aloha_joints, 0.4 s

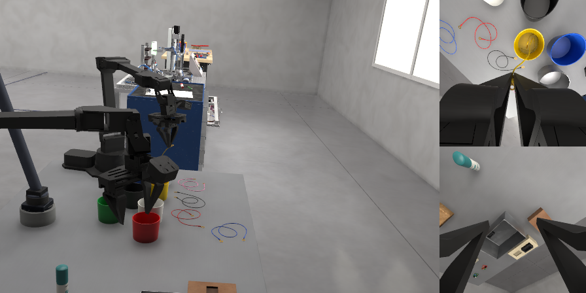R joints 27 -1 91 -3 87 60, 393 -315 228, 8 -2 -100, 55 84 3, 66. L joints 38 -11 108 -5 75 97, 330 279 201, 18 -3 -98, -83 53 -17, 2. Camera 629 -1118 649, -9 95 -30, 99 12 9
[0.669, -0.197, 1.877, -0.087, 1.303, 1.692, 0.04, 0.463, -0.016, 1.580, -0.048, 1.516, 1.045, 1.00]

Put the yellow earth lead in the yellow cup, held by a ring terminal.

[0.698, -0.170, 2.033, -0.082, 1.209, 1.074, 0.00, 0.463, -0.016, 1.580, -0.048, 1.516, 1.045, 1.00]
